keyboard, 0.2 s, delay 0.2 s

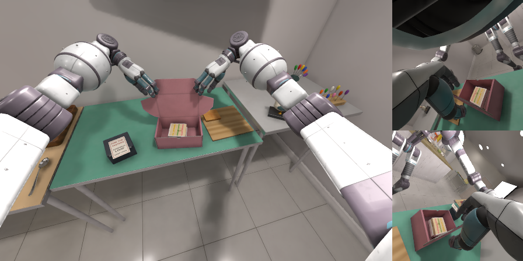R 44 380 646, -42 91 -1, -64 -31 -70, 60, tips 22 18 153, 30 97 155, 6 98 154. L -229 383 629, 41 91 3, -72 30 62, 59, tips 22 -18 153, 30 -97 154, 6 -97 154. Base. Head -8 46. Camera 635, 0 72 70, 100 0 0

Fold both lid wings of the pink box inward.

R> f8 w1 x1 L> f8
